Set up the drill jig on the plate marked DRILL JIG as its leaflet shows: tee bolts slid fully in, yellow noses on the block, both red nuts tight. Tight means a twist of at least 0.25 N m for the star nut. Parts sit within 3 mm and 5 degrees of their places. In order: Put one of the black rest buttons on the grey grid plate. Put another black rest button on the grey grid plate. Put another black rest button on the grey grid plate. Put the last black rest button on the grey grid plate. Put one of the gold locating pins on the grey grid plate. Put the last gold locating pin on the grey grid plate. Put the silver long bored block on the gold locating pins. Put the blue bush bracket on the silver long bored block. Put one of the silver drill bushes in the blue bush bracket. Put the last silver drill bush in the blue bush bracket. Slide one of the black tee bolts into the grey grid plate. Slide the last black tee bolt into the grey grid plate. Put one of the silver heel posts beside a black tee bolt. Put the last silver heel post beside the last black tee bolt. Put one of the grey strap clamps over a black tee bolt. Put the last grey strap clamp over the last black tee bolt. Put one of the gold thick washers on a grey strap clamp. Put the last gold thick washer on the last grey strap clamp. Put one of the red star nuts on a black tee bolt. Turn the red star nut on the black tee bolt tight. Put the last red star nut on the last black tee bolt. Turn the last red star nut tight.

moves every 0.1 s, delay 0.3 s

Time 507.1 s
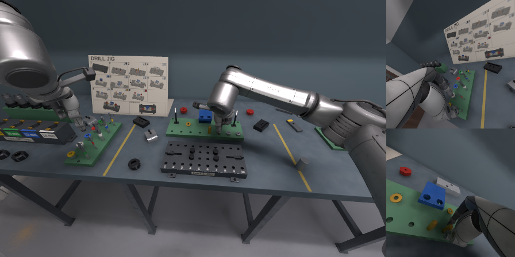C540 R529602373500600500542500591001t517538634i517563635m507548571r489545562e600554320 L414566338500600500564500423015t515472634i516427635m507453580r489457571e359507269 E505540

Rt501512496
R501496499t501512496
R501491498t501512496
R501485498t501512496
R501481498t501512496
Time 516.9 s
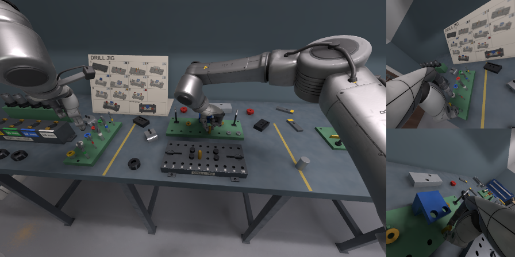C540 R518601374500600500590500543002t516537634i517562636m507548574r489543565e568523326 L414565338500600500564500423015t515472634i516427635m507453580r489457571e359507269 E505540

hold
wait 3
R501495499
R501490499
R501484499
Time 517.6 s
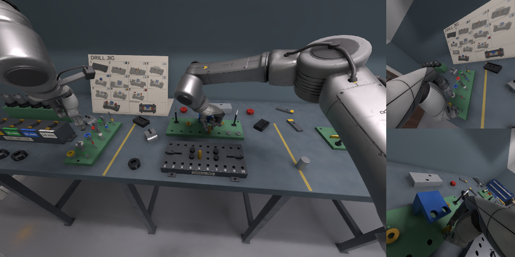C540 R518601374500600500590500543003t516536634i517562636m507548571r489546563e568523326 L414565338500600500564500423015t515472634i516427635m507453580r489457571e359507269 E505540

R500480497
R500479492500494500500t501507498m500500501
R500482486500487500500t501508498i501493498m500500499
R499487480500483500500t501510497i501492497r500500499
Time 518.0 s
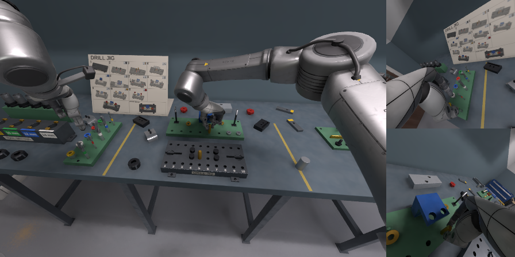C540 R518596374500600500590500543003t516536634i517562636m507548571r489546563e568519325 L414565338500600500564500423015t515472634i516427635m507453580r489457571e359507268 E505540

R498492477500482500500t501511497i501490497m500500498r499501498
R498496477500482500500t502512496i502489496
R497497477500482500500t501513496i502488496m500501498
R498498476499482500500t501512496
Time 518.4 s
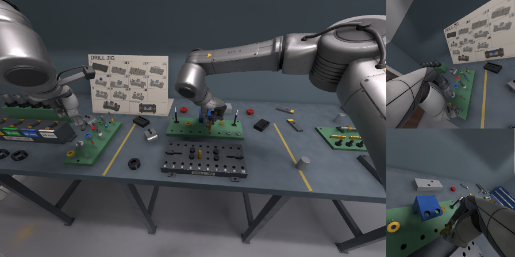C540 R517590369500600500582500557002t516536634i517562636m507548570r489546563e573514323 L414565338500600500564500423015t515472634i516427635m507453580r489457571e359507269 E505540

R498499476499481500500t501512496
R498500476499481500500t501512496
R498500476500481500500
R498500476500482501500
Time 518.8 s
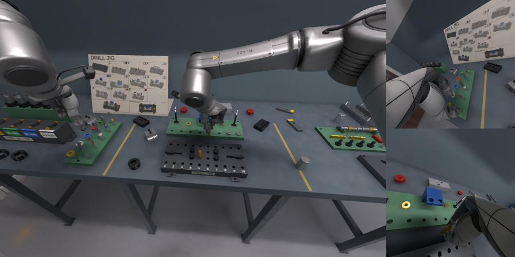C540 R516589358500600500561500579002t516537634i517561636m507549568r488547561e581510320 L414565338500600500564500423015t515472634i516427635m507453580r489457571e359507269 E505540

R498501477499483501500
R498505480499486500500
R499507484500490500500t501511497i502489496r500500499
R500506490500495500500t501507498i501493497
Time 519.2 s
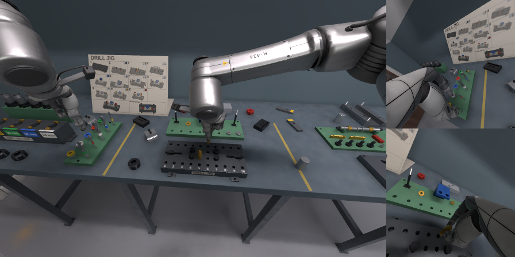C540 R515590350500600501540499592002t516537634i517561636m507549568r488547561e585509318 L414565338500600500564500423015t515472634i516427635m507453580r489457571e359507269 E505540

R500502496499498500500t501505499i501495498m500499501r500500501
Rm500499502r501499502
hold
Rm500500502r500499502
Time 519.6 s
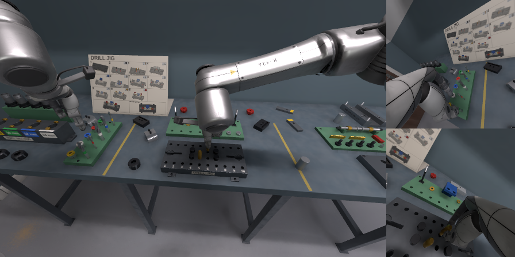C540 R514592343500600500525500597003t516537634i517562635m507549568r488547560e588509317 L414565338500600500564500423015t515472634i516427635m507453580r489457571e359507269 E505540

R502501499
R502503499
R502503499
R501503498
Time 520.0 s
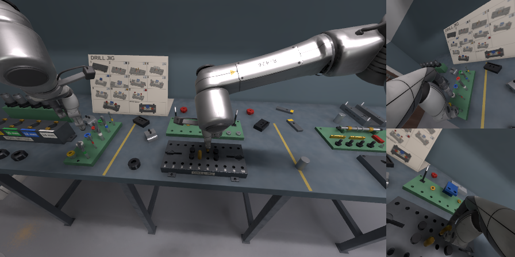C540 R514592343500600499525500597003t516536634i517562635m507548570r489545563e588509317 L414565338500600500564500423015t515472634i516427635m507453580r489457571e359507269 E505540

R501502498
R501501499
R501501499
R501502499
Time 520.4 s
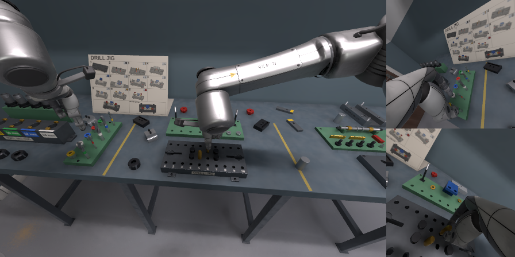C540 R514594343500600499525500597003t516536634i517562635m507548571r489545563e588510318 L414565338500600500564500423015t515472634i516427635m507453580r489457571e359507269 E505540

R501502499501500501500
R501503499
R501503499
R501504498500500501500
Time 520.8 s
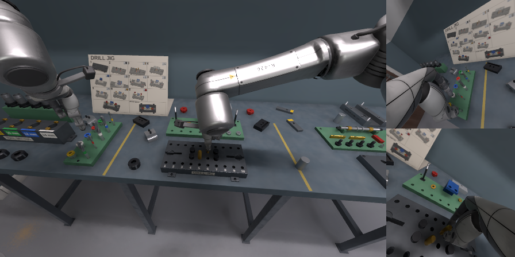C540 R514595343500600500525500597003t516536634i517562635m507548571r489545563e588511318 L414565338500600500564500423015t515472634i516427635m507453580r489457571e359507269 E505540

R501504499
R502504499
R501502499
hold
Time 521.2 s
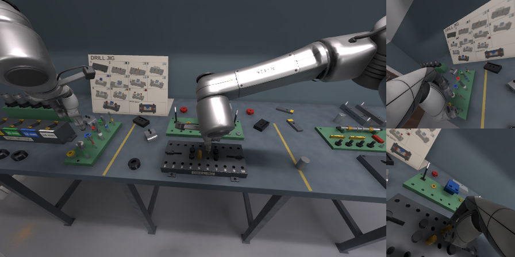C540 R514597343499600500525500597003t516536634i517562635m507548571r489545563e588512318 L414565338500600500564500423015t515472634i516427635m507453580r489457571e359507269 E505540

hold
R501500499
Rt501504499i500496499
Rt500501500i500499500
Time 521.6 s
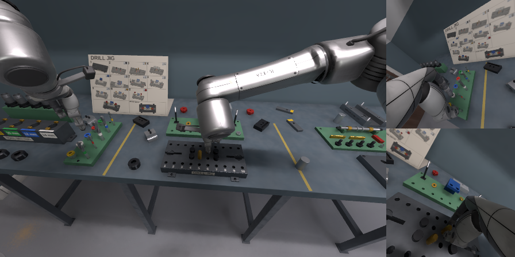C540 R514598343499600500525500597003t516536634i517562636m507548571r489545563e588513319 L414565338500600500564500423015t515472634i516427635m507453580r489457571e359507269 E505540

Rt500499500i500501500
hold
Rt500499500i500501500
Rt500499500i500501500
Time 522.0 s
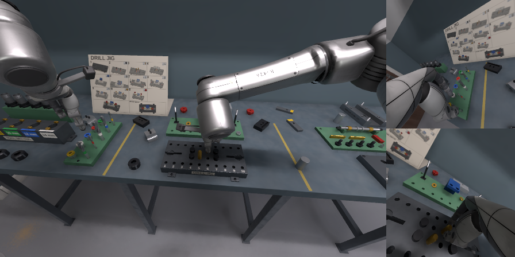C540 R514598343499600500525500597004t516535634i517563636m507548571r489545563e588513319 L414565338500600500564500423015t515472634i516427635m507453580r489457571e359507269 E505540

Rt500497500i500503500
Rt499496500i499506500m500500502r500499502
Rm500498504r500499505
Rt500499500m500499504r500499506
Rr500499505
Rm500500502
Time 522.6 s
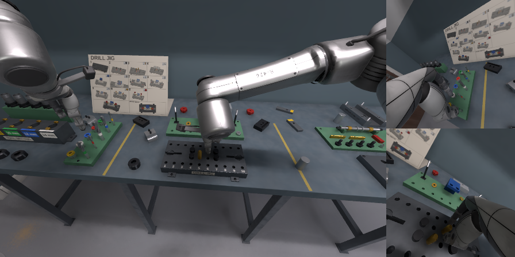C540 R514598343499600500525500597011t515531634i517569636m507548573r489544565e588513319 L414565338500600500564500423015t515472634i516427635m507453580r489457571e359507269 E505540

Rm500500502r500500502
Rm500500502
Rm499500502
Rm499500502
R501497499m500500502
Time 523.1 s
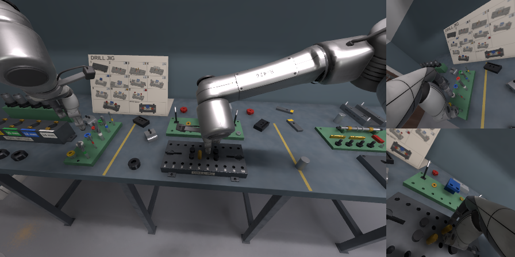C540 R514598343499600500525500597011t515532634i516570636m507547577r489544571e588513319 L414565338500600500564500423015t515472634i516427635m507453580r489457571e359507269 E505540

R501488498m500500502
R501477500
R504471510500499500500
R507471523500498500500t500499500i500501500
R511480536500497500500t499496500i500504500
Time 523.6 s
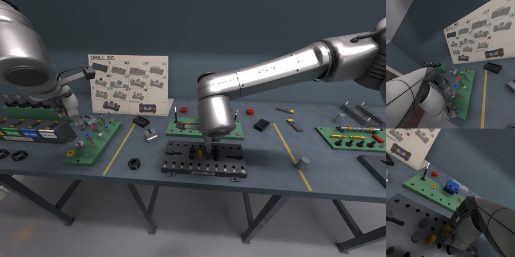C540 R514595343499600500525500597011t515532634i516570636m507547579r489544571e589512318 L414565338500600500564500423015t515472634i516427635m507453580r489457571e359507269 E505540

R513491545500496500500t499492500i500507500e511505497
R514499549501496500500t498490500i499510500e508509500
R514502550501496500500t498489500i499511500
R514504549501496501500t498489500i500511500
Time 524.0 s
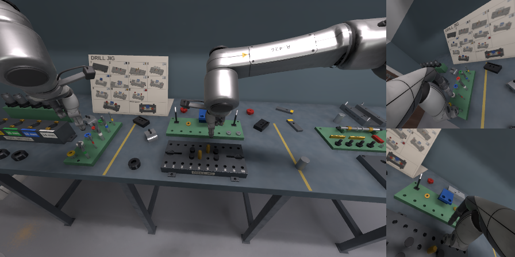C540 R518585358499600499521501598016t515528634i517574636m507547580r489544571e595508314 L414565338500600500564500423015t515472634i516427635m507453580r489457571e359507269 E505540

R514505549501496501500t498489500i500511500
R514505550501496500500t498490499i500510499
R514505549502496500500
R513505549502496500500
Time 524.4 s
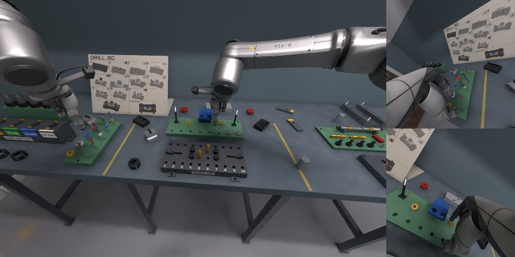C540 R523586379499600499515501599037t513514634i516587636m507547580r489544571e596514316 L414565338500600500564500423015t515472634i516427635m507453580r489457571e359507269 E505540

R513504549502496500500t500499500
R513505549501496501500
R514506549501496501500
R514509549502496500500
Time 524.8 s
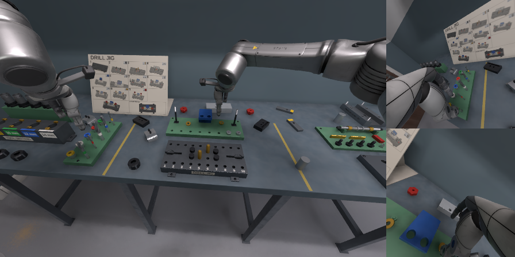C540 R528588398500600499510501599046t512508634i516594635m507547580r489544571e594520318 L414565338500600500564500423015t515472634i516427635m507453580r489457571e359507268 E505540

R512512546502497500500
R509516534502498500500
R506518521502498500500
R504512509
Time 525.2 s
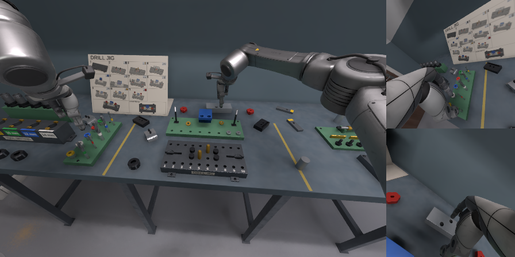C540 R533591419500600499504501600046t512508634i516594635m507547580r489544571e587530323 L414565338500600500564500423015t515472634i516427635m507453580r489457571e359507268 E505540

R502504502
hold
hold
R500500498
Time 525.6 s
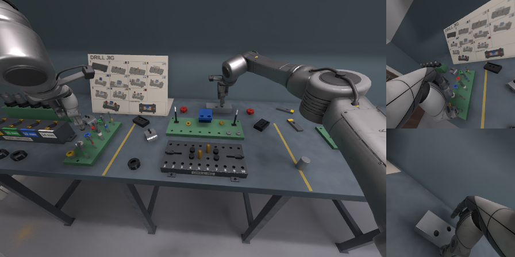C540 R536597427500600500502500600046t512508634i516594635m507547580r489544571e579538326 L414565338500600500564500423015t515472634i516427635m507453580r489457571e359507268 E505540

hold
R500503499
R500509500
R500515500
